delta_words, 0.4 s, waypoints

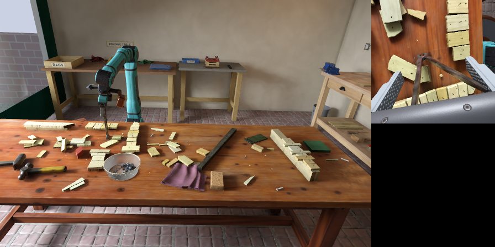R -484 558 1321, -23 94 26, -12 -29 95, 100. Base. Camera 1543, 2 44 90, 100 -4 0

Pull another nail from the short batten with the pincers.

R down 21 near 4 tipaway 6 ccw 1 tipleft 1 close 1 B500500500
